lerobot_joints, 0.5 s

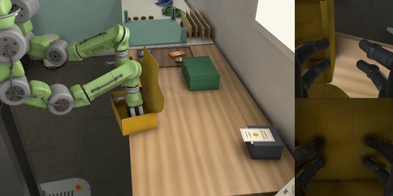R joints -14 -7 50 62 133 131 52, 497 -89 878, 3 1 -100, -9 100 1, 61, tips 18 -38 146, 18 39 146, -18 39 146, -18 -39 147. L joints -15 -17 77 52 59 -146 -11, 477 89 963, 1 -1 -100, -9 100 -1, 43, tips 18 29 146, 18 -29 146, -18 -29 146, -18 29 146. Torso joints 760. Base. Camera 349 -1193 1711, 15 82 -55, 98 -21 -3
{"right_j1.pos": -14.5, "right_j2.pos": -7.2, "right_j3.pos": 50.4, "right_j4.pos": 62.4, "right_j5.pos": 132.7, "right_j6.pos": 130.7, "right_j7.pos": 51.8, "right_grip.pos": 48, "right_thumb_x.pos": 18.3, "right_thumb_y.pos": -38.1, "right_thumb_z.pos": 146.3, "right_index_x.pos": 18.4, "right_index_y.pos": 38.7, "right_index_z.pos": 146.3, "right_middle_x.pos": -18.4, "right_middle_y.pos": 38.5, "right_middle_z.pos": 146.1, "right_ring_x.pos": -18.4, "right_ring_y.pos": -38.9, "right_ring_z.pos": 146.6, "left_j1.pos": -15.1, "left_j2.pos": -16.9, "left_j3.pos": 77.0, "left_j4.pos": 52.1, "left_j5.pos": 58.9, "left_j6.pos": -146.1, "left_j7.pos": -10.8, "left_grip.pos": 34, "left_thumb_x.pos": 18.3, "left_thumb_y.pos": 29.4, "left_thumb_z.pos": 146.4, "left_index_x.pos": 18.4, "left_index_y.pos": -29.2, "left_index_z.pos": 146.2, "left_middle_x.pos": -18.4, "left_middle_y.pos": -29.0, "left_middle_z.pos": 146.5, "left_ring_x.pos": -18.4, "left_ring_y.pos": 29.1, "left_ring_z.pos": 146.4, "t1.pos": 759.8, "forward.pos": 0.0, "left.pos": 0.0, "turn_left.pos": 0.0}

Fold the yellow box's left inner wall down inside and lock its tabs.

{"right_j1.pos": -14.8, "right_j2.pos": -7.0, "right_j3.pos": 48.2, "right_j4.pos": 63.1, "right_j5.pos": 133.6, "right_j6.pos": 128.4, "right_j7.pos": 53.6, "right_grip.pos": 62, "right_thumb_x.pos": 18.2, "right_thumb_y.pos": -42.9, "right_thumb_z.pos": 147.0, "right_index_x.pos": 18.4, "right_index_y.pos": 50.4, "right_index_z.pos": 148.4, "right_middle_x.pos": -18.4, "right_middle_y.pos": 38.9, "right_middle_z.pos": 146.2, "right_ring_x.pos": -18.4, "right_ring_y.pos": -38.7, "right_ring_z.pos": 147.0, "left_j1.pos": -14.8, "left_j2.pos": -16.5, "left_j3.pos": 74.9, "left_j4.pos": 52.1, "left_j5.pos": 56.4, "left_j6.pos": -143.0, "left_j7.pos": -13.6, "left_grip.pos": 36, "left_thumb_x.pos": 18.3, "left_thumb_y.pos": 30.5, "left_thumb_z.pos": 147.0, "left_index_x.pos": 18.4, "left_index_y.pos": -30.3, "left_index_z.pos": 146.8, "left_middle_x.pos": -18.4, "left_middle_y.pos": -29.9, "left_middle_z.pos": 146.6, "left_ring_x.pos": -18.4, "left_ring_y.pos": 30.2, "left_ring_z.pos": 146.9, "t1.pos": 759.4, "forward.pos": 0.0, "left.pos": 0.0, "turn_left.pos": 0.0}
